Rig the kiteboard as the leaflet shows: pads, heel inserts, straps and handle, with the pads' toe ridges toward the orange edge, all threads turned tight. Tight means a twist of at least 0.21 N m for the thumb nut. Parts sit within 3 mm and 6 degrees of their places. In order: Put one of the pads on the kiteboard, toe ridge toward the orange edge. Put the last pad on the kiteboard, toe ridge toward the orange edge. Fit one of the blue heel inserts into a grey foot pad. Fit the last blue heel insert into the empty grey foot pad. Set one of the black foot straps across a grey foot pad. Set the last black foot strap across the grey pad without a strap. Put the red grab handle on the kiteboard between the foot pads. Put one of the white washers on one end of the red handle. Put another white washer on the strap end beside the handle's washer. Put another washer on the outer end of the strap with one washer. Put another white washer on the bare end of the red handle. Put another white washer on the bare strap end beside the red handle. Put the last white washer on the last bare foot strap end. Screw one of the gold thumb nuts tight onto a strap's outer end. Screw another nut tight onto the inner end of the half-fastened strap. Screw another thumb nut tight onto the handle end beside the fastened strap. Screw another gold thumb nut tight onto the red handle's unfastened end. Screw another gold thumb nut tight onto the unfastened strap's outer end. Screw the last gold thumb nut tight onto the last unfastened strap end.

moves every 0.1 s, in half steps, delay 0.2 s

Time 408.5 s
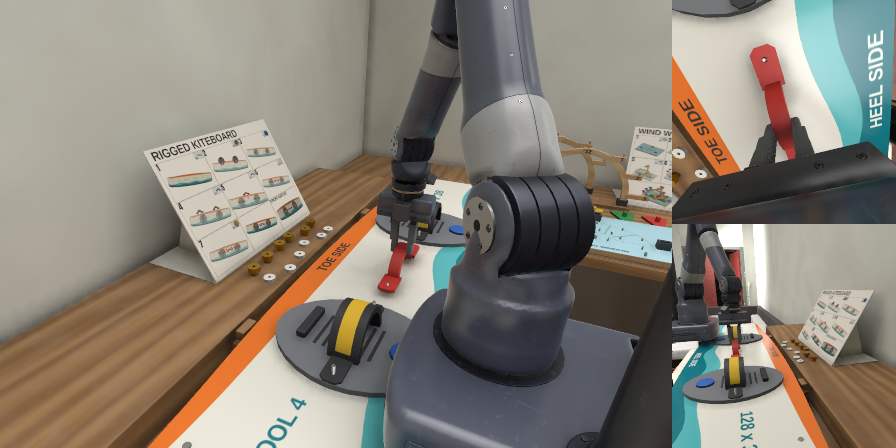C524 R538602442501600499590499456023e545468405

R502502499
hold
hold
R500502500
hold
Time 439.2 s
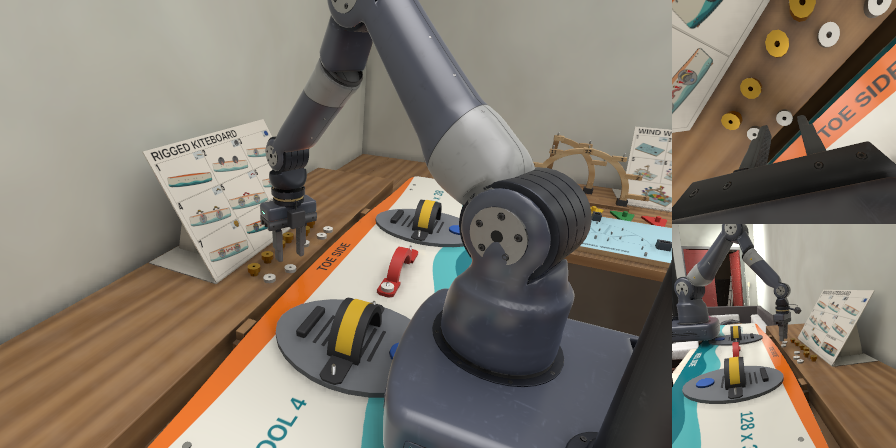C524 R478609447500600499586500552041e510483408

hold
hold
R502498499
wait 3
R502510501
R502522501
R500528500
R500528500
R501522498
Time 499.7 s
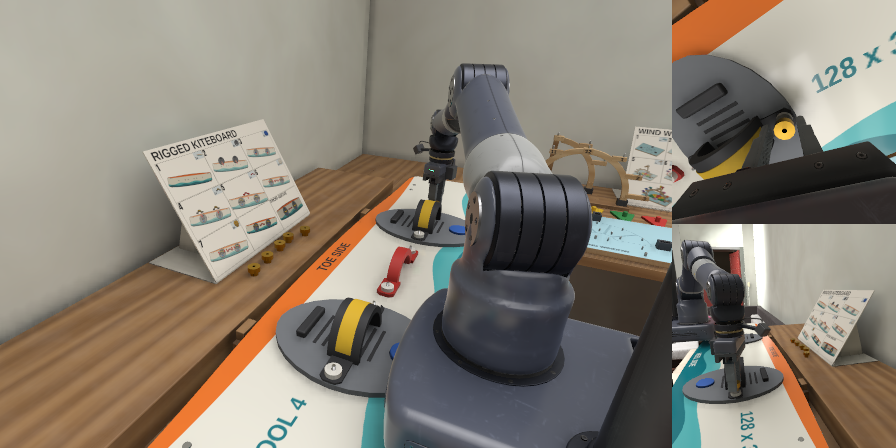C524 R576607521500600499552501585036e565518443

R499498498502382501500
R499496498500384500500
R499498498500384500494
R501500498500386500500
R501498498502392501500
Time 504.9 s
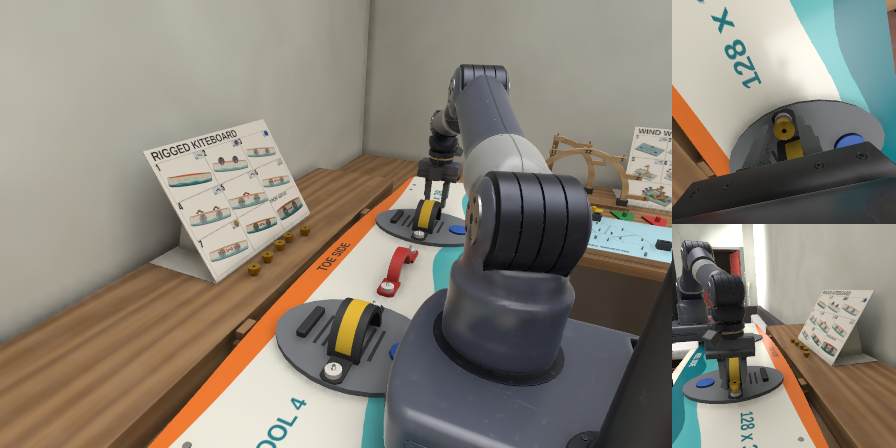C524 R576607521500600499595500469036e565519443

R501500498500384500500
R499500498500382500500
R499498498500386500500
R499498498500384500500
R501498498500384500500
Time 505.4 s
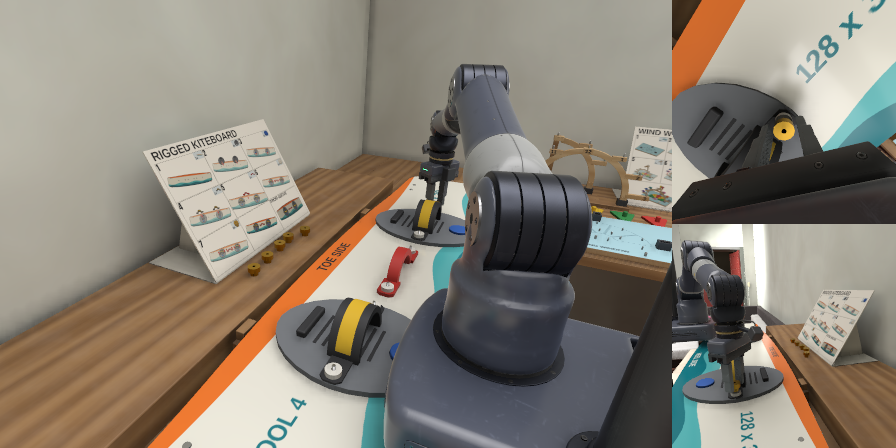C524 R576607521500600499578501563036e565519443

R500498500500382500500
R500498500500384500500
R499498498500384500500
R499498498500386500494
R501498498502384501500
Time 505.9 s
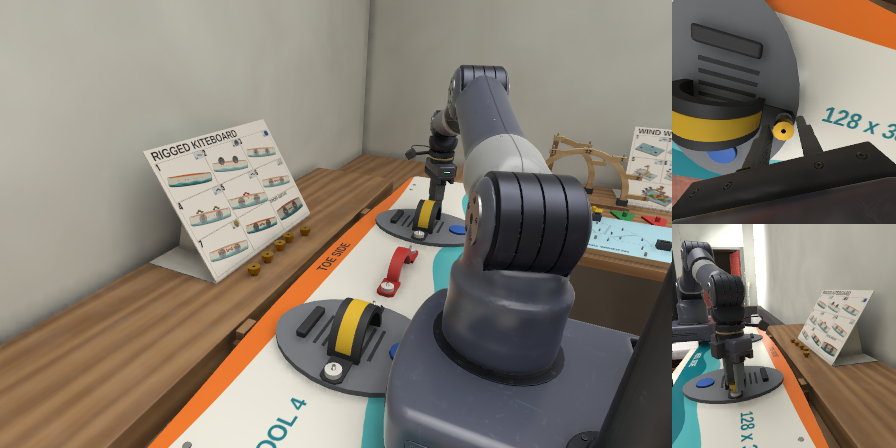C524 R576607521500600499469501595036e565519443

R501498498502392501500
R501498498500432500500
R499498498500474500500
hold
hold
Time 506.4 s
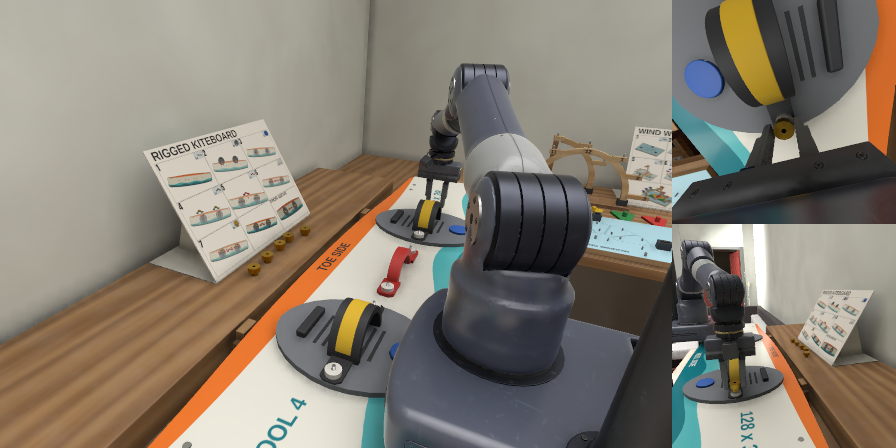C524 R576607521500600500409500541030e565519443

hold
hold
R501500498500550500485
R501498498500598500500
R499498498500614500500
R499498498500618500500
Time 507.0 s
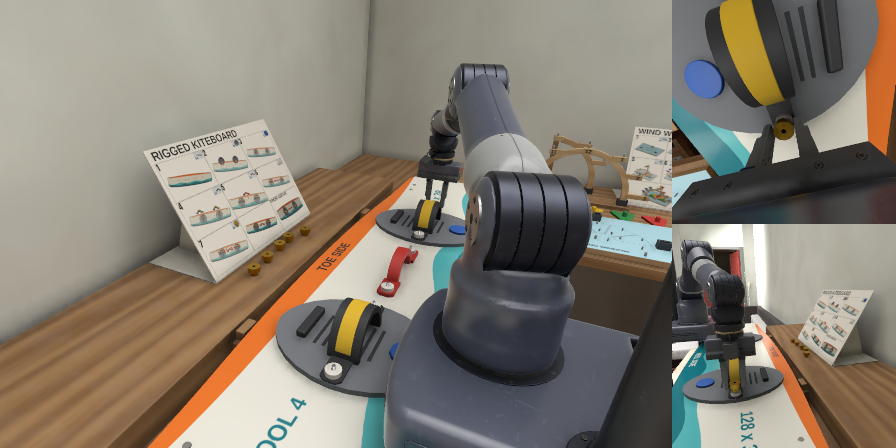C524 R576607521500600500415500552028e565518443

R499498498500618500500
R499498498500618500500
R499498498500616500500
R499500498500618500500
R499500498500616500500
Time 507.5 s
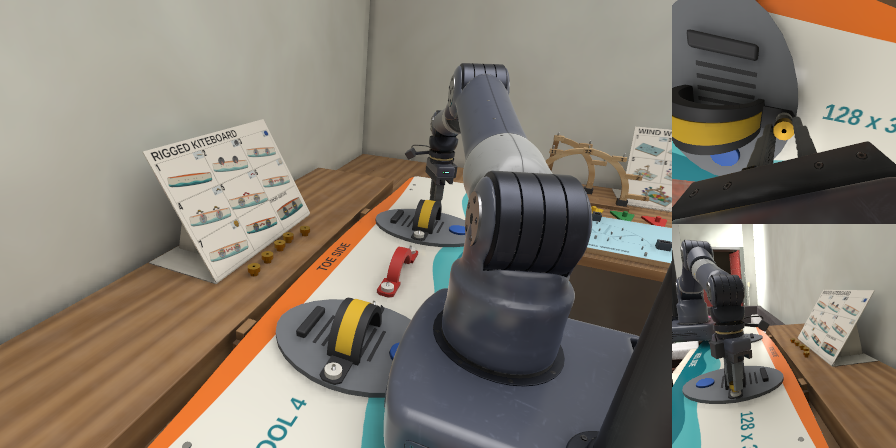C524 R576607521500600500518500598027e565518443

R499500498500616500500
R499500498500616500500
R499500498500618500500
R499500498500620500500
R499500498500618500500
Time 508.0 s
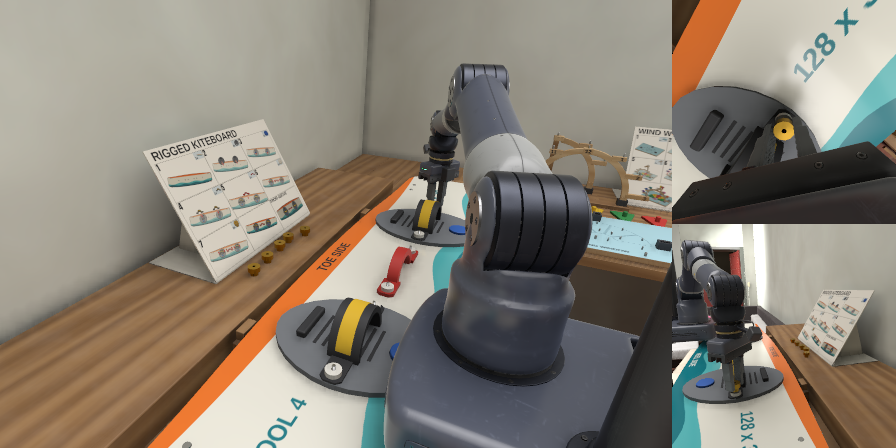C524 R576607521500600500592500540027e565518443

R499500498500618500500
R499500498500616500500
R499500498500618500500
R499500498500618500500
R499500498500616500500
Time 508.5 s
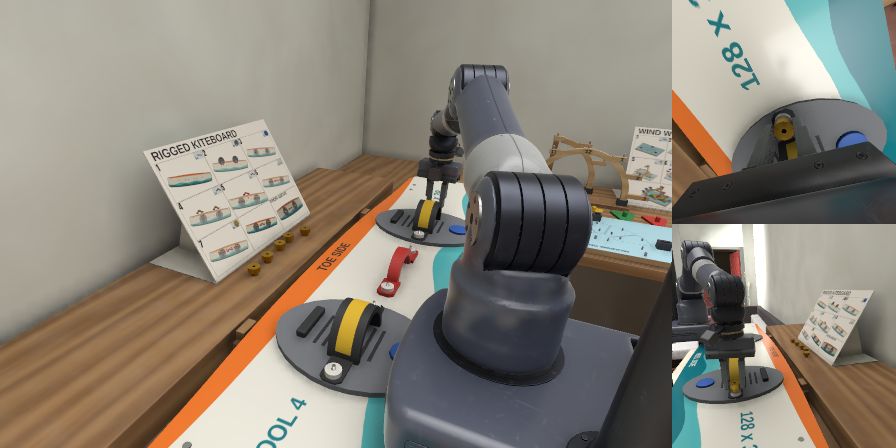C524 R576607521500600499577500436027e565519443

R499500498500616500500
R499500498500618500500
R499500498500620500500
R499500498500618500500
R499500498500616500500
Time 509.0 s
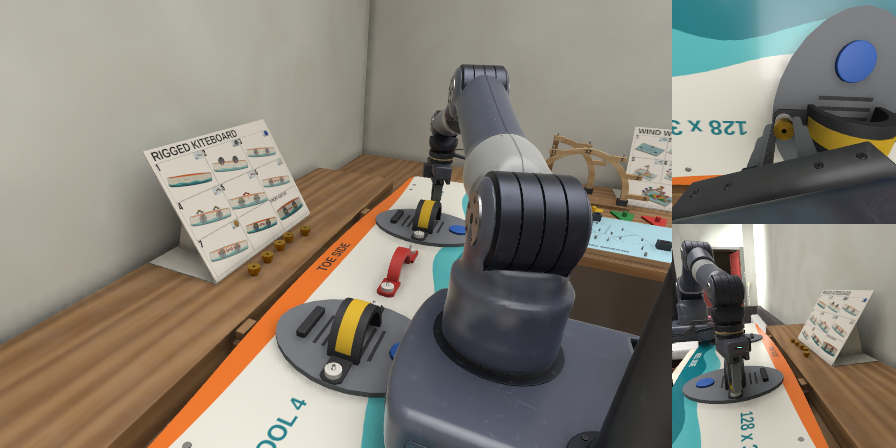C524 R576607521500600499466499406027e565519443

R499500498500616500500
R499500498500602500510
R499500498500522500509
R500498500500434500500
R500498500500390500500
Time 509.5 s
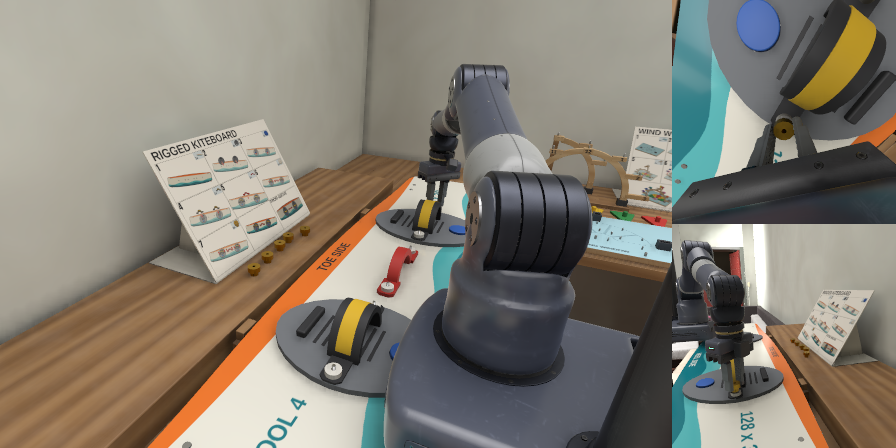C524 R576607521499600499404499471031e565519443

R501498498500384500500
R501498498502384501500
R501496498502384501500
R501498498500384500500
R499498498500382500500
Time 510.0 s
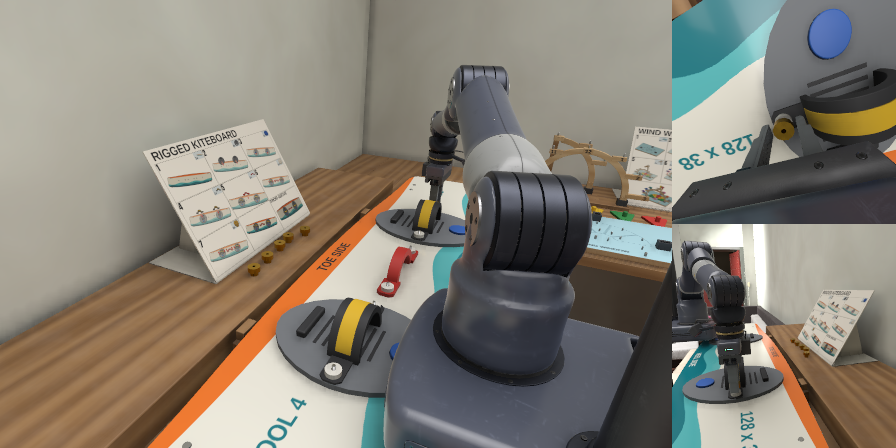C524 R576607521499600500471499404036e565519443

R499498498500384500500
R501498498500384500500
R501498498500384500500
R501498498500382500500
R499498498500382500500
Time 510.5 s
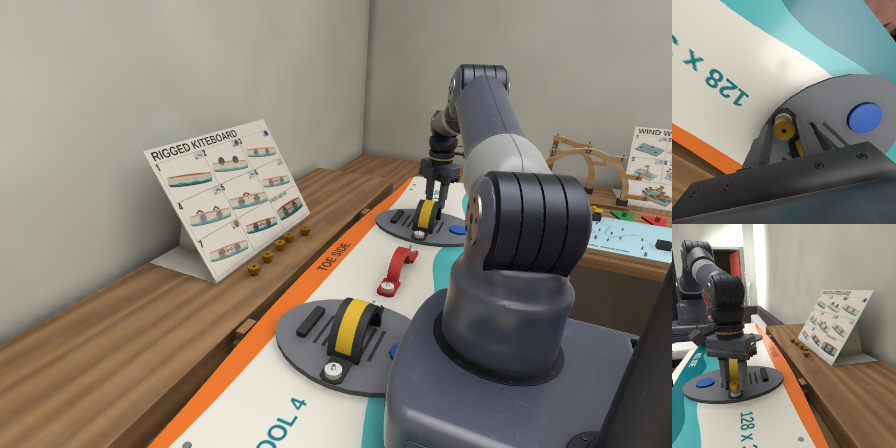C524 R576607521500600499564500423036e565519443

R499498498500382500500
R499498498500382500500
R501498498500382500500
R501500498500384500500
R501500498500384500500
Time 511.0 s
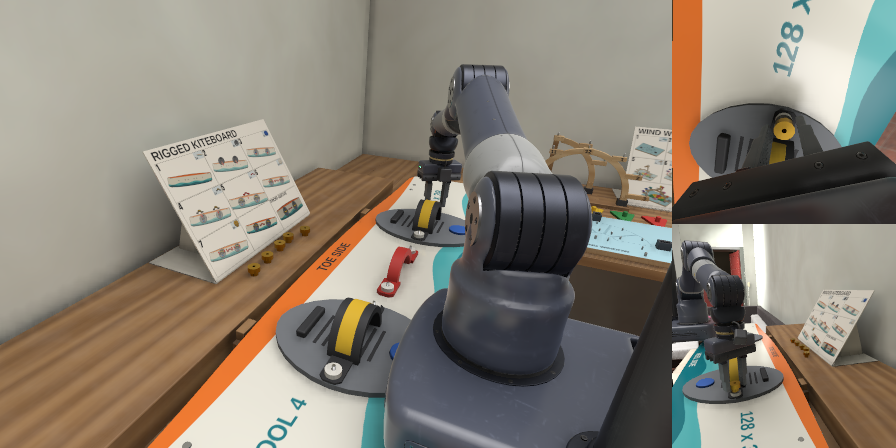C524 R576607521500600499597501524036e565519443

R499498498500384500500
R499498498502384501500
R498498499502384501500
R501498498500382500500
R501498498500384500500
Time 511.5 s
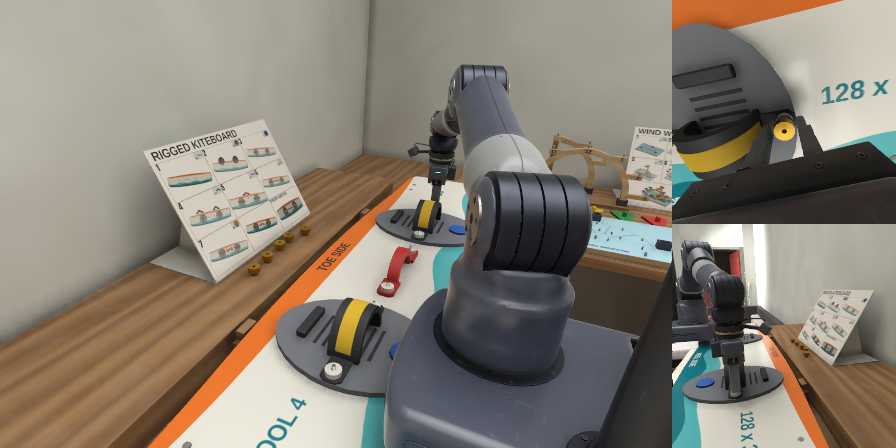C524 R576607521499600500513501599036e565519443

R501498498500382500494
R501498498500380500500
R499498498500392500500
R499498498502434501500
R498498499502476501500
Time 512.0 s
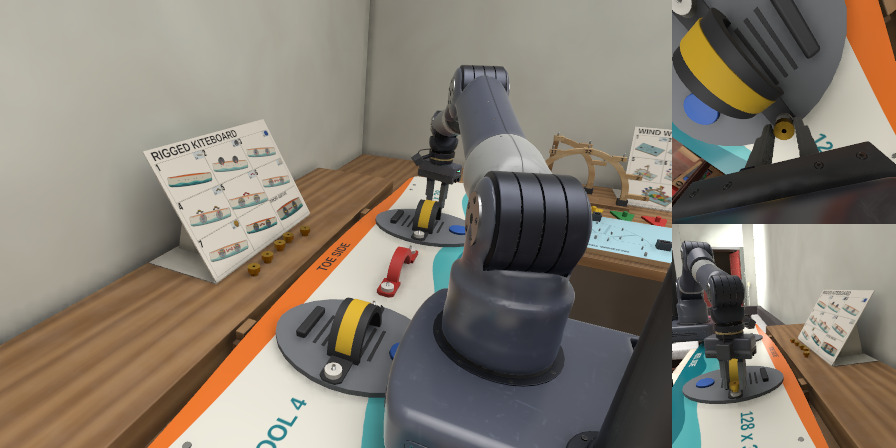C524 R576607521500600499424500564030e565519443

hold
R501500498500500500500
hold
hold
hold
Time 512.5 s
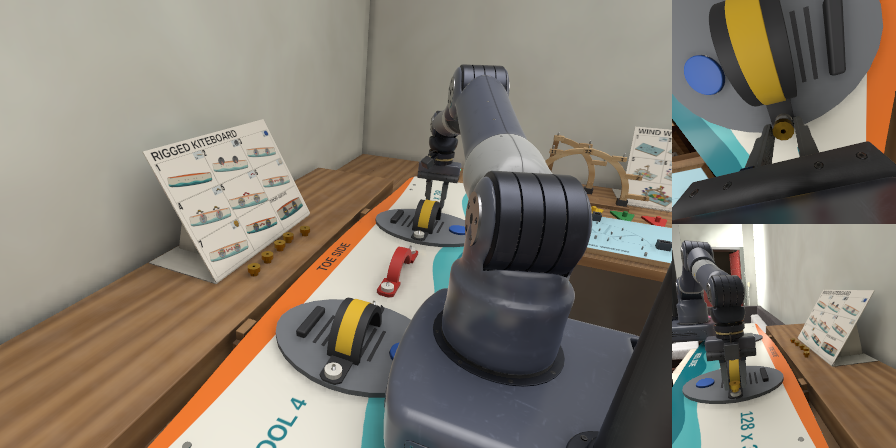C524 R576608521499600499408500539030e565519443

R499498498500548500485
R499498498500598500500
R499498498500618500500
R499498498500618500500
R499498498500616500500
R501498498500618500500
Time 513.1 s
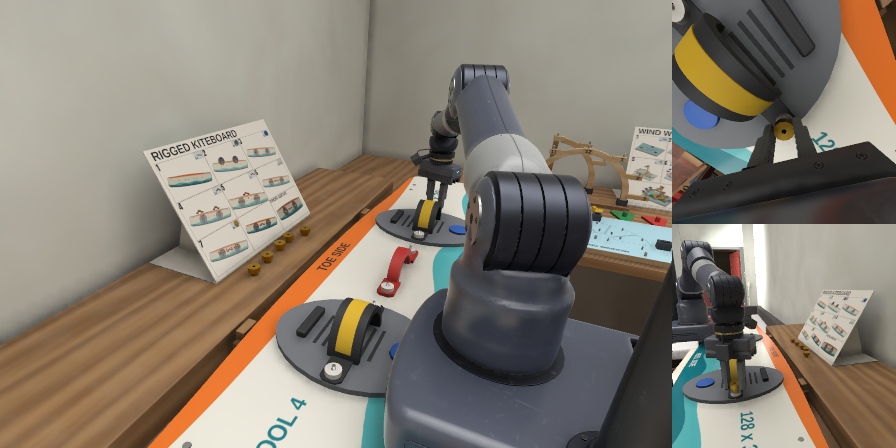C524 R576607521499600500444500583027e565519443

R501498498500618500500
R499498498500616500500
R499498498500618500500
R499498498500618500500
R499498498500618500500
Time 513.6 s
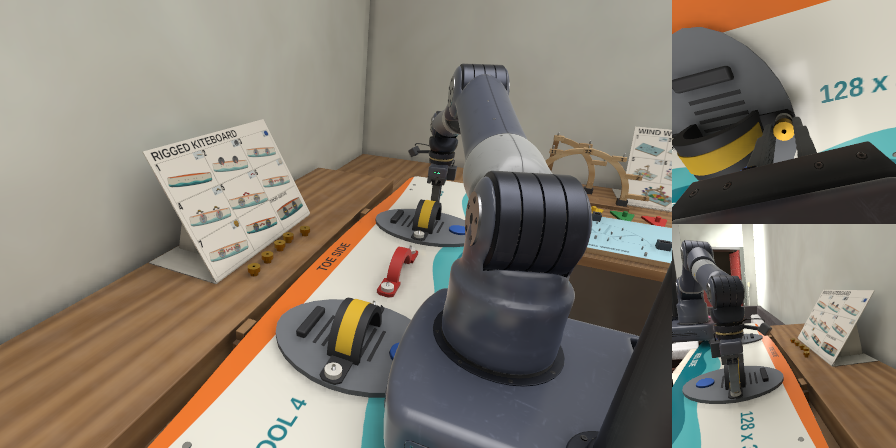C524 R576608521500600500558500582027e565518443

R499498498500616500500
R499498498500618500500
R499498498500616500500
R499498498500616500500
R499498498500618500500
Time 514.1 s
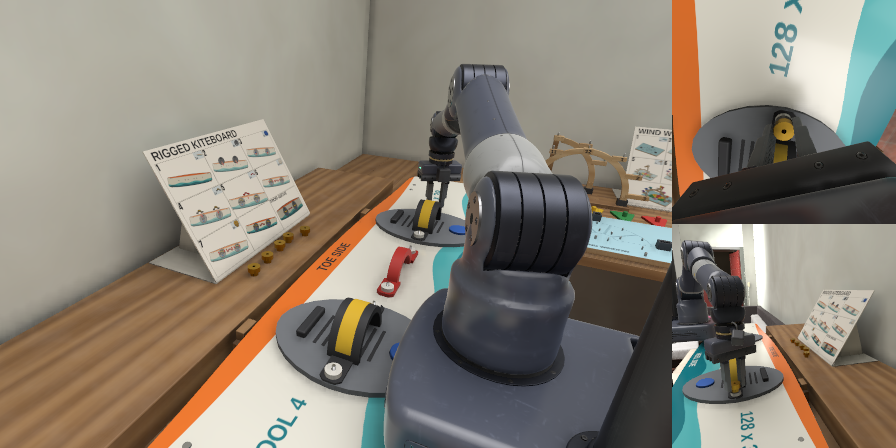C524 R576608521500600500600500495027e565519443

R499498498500618500500
R499498498500618500500
R499498498500618500500
R499498498500616500500
R499498498500618500500
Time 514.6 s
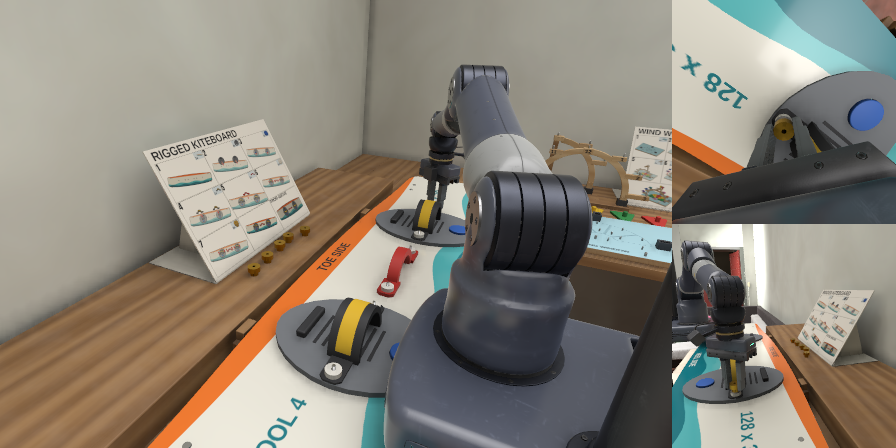C524 R576608521500600499532499405027e565519443

R499498498500616500500
R499498498500616500500
R499498498500618500500
R499498498500618500500
R499498498500600500510
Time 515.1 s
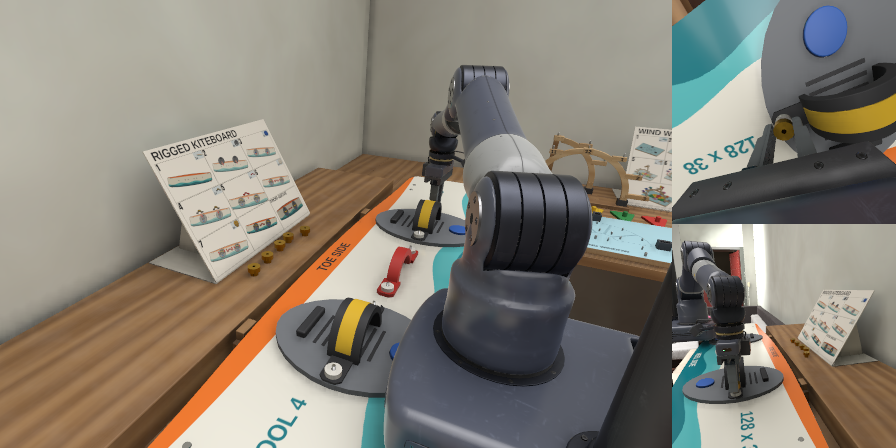C524 R576608521500600499429499429027e565519443

R499498498500520500509
R501498498500434500500
R500498500500392500500
R501498498500384500500
R501498498502384501500
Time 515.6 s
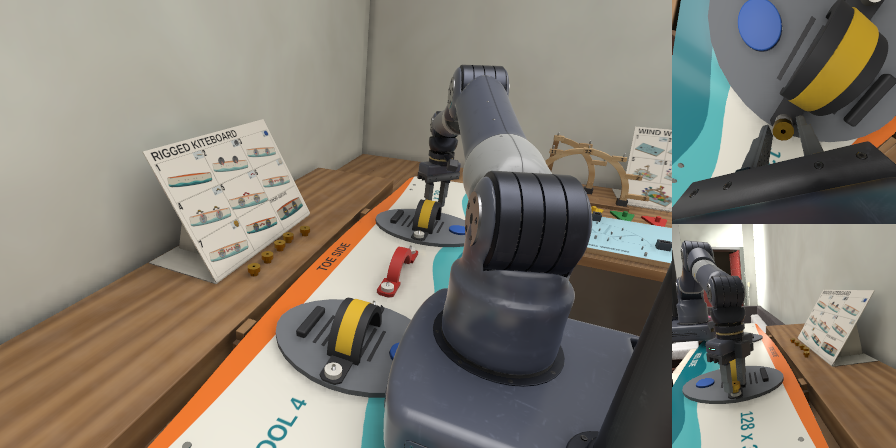C524 R575608521500600499412499453037e565519443

R501498498502386501500
R501498498500384500500
R499498498500386500500
R499498498500386500500
R499498498500384500500
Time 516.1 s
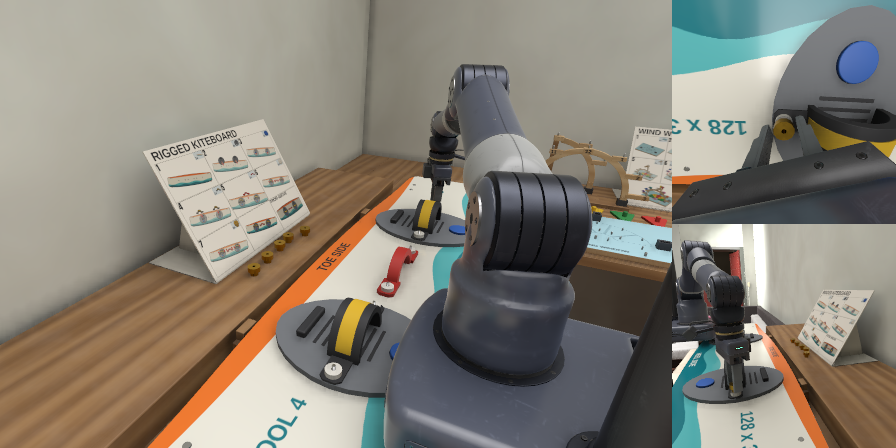C524 R576608521500600499501499400036e565519443

R501498498500386500500
R501500498500386500500
R501498498500386500500
R499498498500384500500
R499498498500386500500
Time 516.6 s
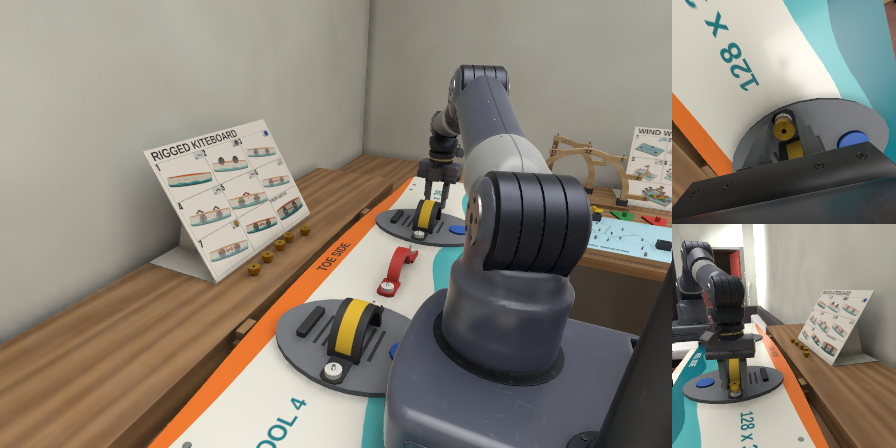C524 R576608521500600499593500463036e565519443

R499498498500386500500
R500498500500386500500
R500498500500384500500
R501500498500384500500
R499498498502386501500
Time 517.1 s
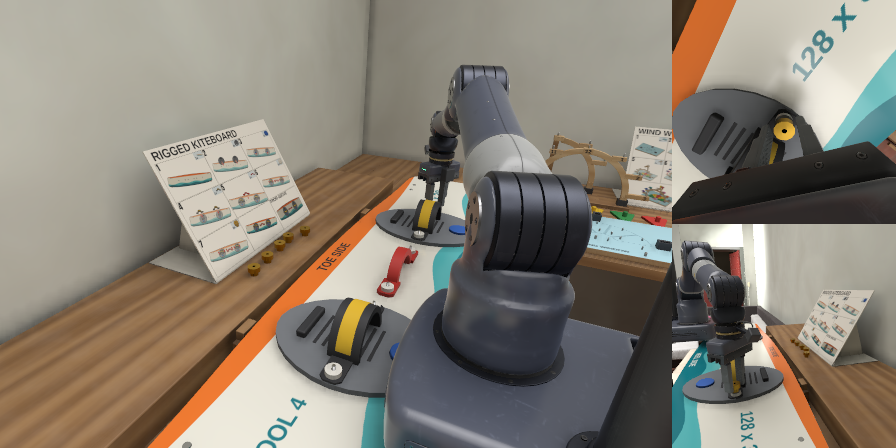C524 R576607521500600499583501555036e565519443

R499498498502388501500
R501498498500384500494
R501498498500386500500
R501498498500394500500
R499498498500436500500
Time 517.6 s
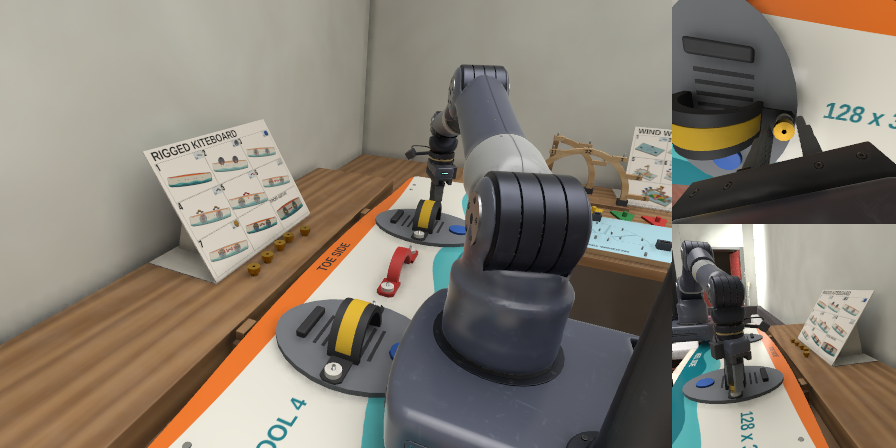C524 R576608521499600499490501600031e565519443

R499498498500474500500
hold
hold
R501498498500550500485
R501498498500600500500
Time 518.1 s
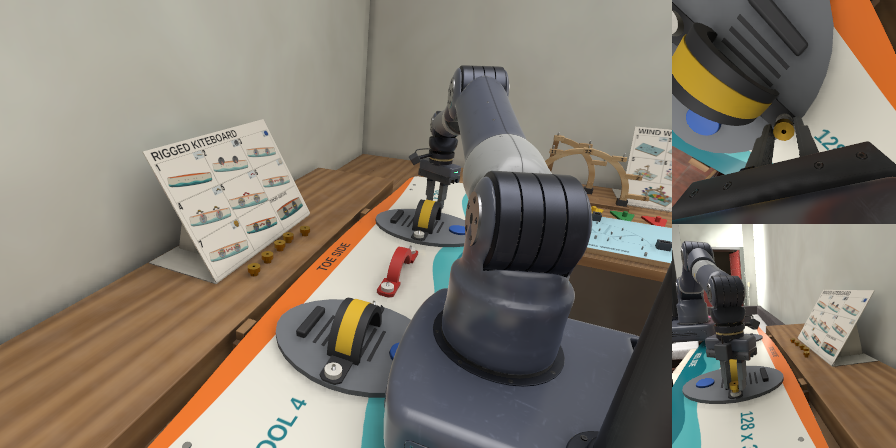C524 R576608521499600499442501582030e565519443

R501498498501618498500
R501500498501620498500
R501500498500620500500
R501500498500620500500
R501500498500622500500
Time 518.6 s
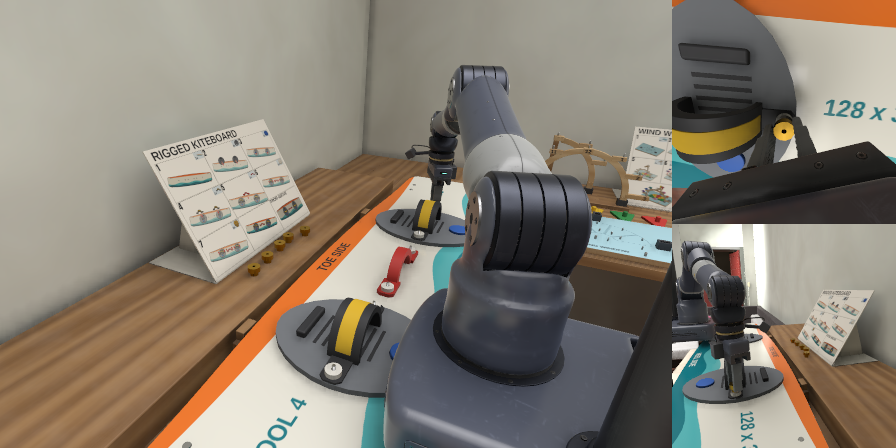C524 R576608521500600499519501598027e565519443

R501500498500620500500
R499500498500620500500
R499500498500620500500
R499500498500620500500
R499500498500614500500
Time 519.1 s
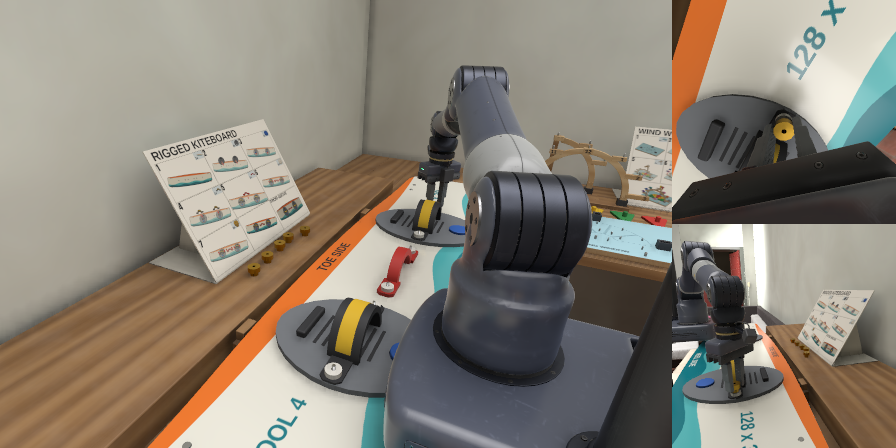C524 R576608521499600499599501514027e565519443

R499500498500596500500
R499500498500578500500
R499500498500570500500
R499500498500566500500
R499498498500566500500
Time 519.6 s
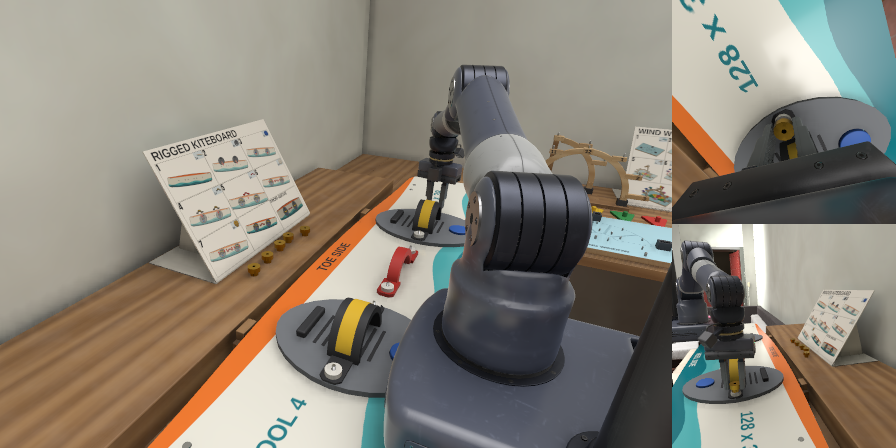C524 R576608521499600500577500436027e565519443

R499498498500564500500
R499498498500566500500
R499498498500568500500
R499498498500566500500
R499498498500564500500
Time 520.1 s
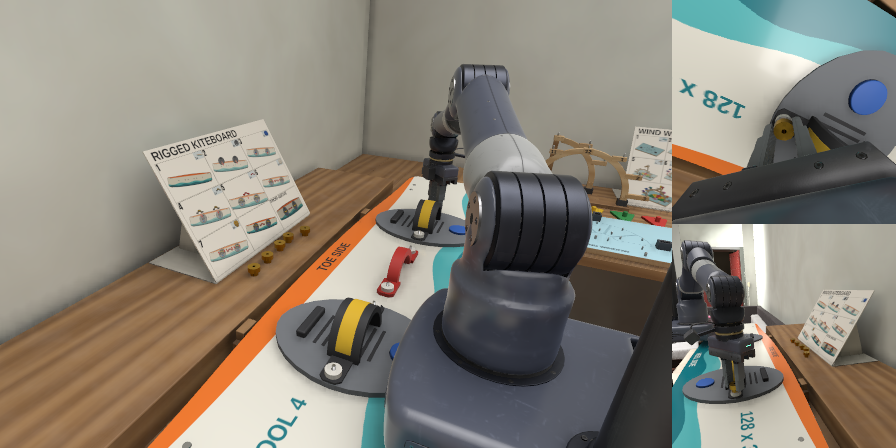C524 R576608521500600500525500403027e565519443

R499498498500548500500
R499498498500532500500
R499498498500524500500
R499498498500500500500
hold
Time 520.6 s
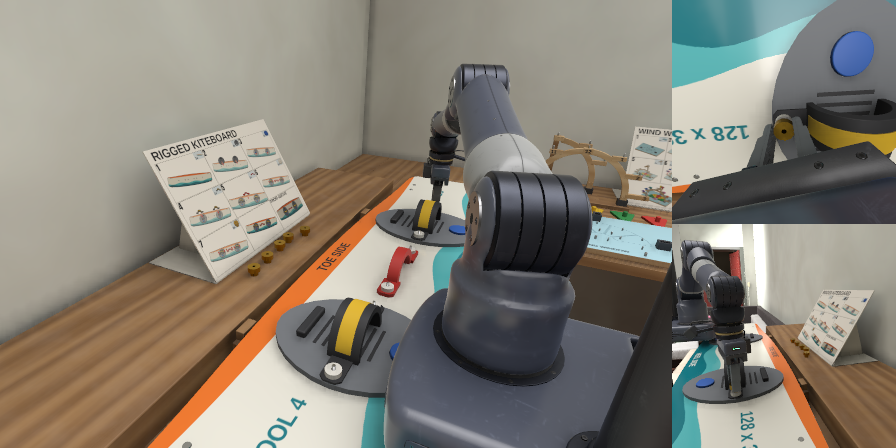C524 R576608521500600500477500403027e565518443

hold
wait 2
R501498498500500500500
R501500498500510500500
R501500498500520500500
R501502498500518500500
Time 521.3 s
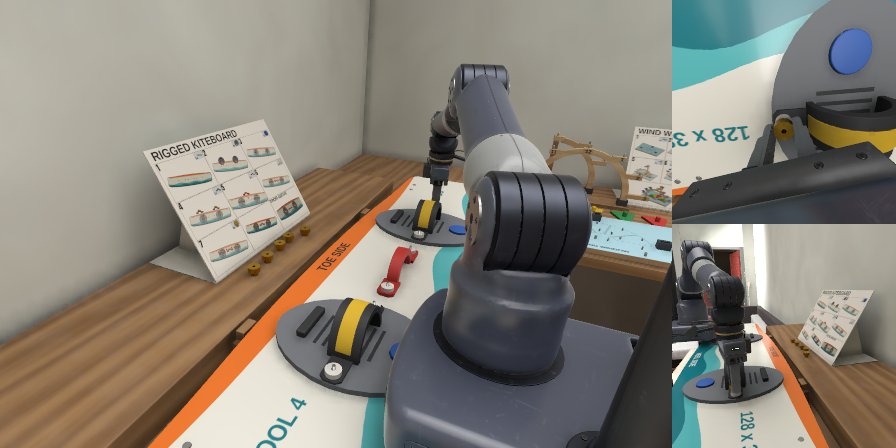C524 R576608521500600500476500403027e565519443

hold
hold
R499502498500504500511
hold
R501500498
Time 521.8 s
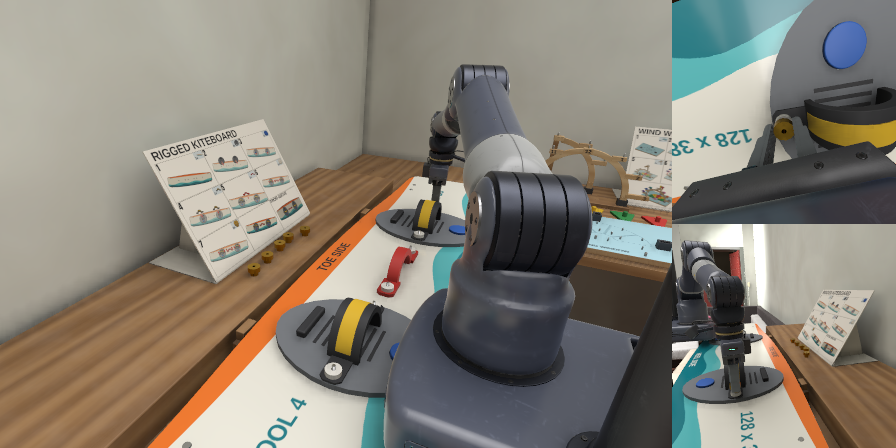C524 R576608521500600500468500405027e565519443

hold
hold
hold
R497474497500492500500
R489450495500482500500
